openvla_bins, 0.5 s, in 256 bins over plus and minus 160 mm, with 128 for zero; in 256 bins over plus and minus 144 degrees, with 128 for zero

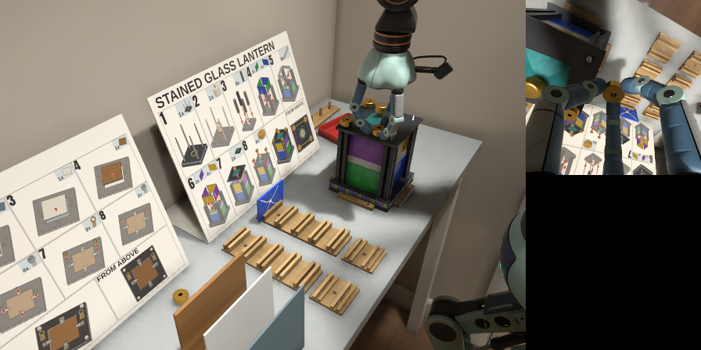R 213 -88 819, 3 81 58, -68 44 -59, 20, tips 0 -18 146, 16 9 146, -16 9 147. Base. Camera 1396, -3 -81 -58

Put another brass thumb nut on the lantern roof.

180 74 158 126 96 105 11 128 128 128 128 128 128 128 128 128 128 128 128
